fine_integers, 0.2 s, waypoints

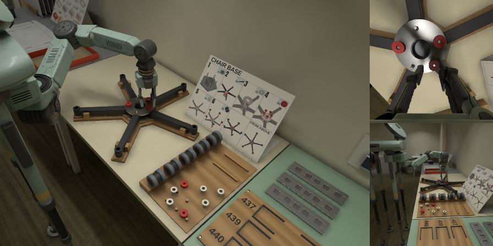R 624 -105 102, 0 0 -100, 90 -43 0, 36. Base. Camera 40 -884 828, 55 51 -66, 71 -70 6
62394,-10532,10177,-26512,-16772,34,3601,0,0,0

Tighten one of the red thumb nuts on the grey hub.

62881,-10647,10177,-23292,-21023,46,3602,-5,2,0
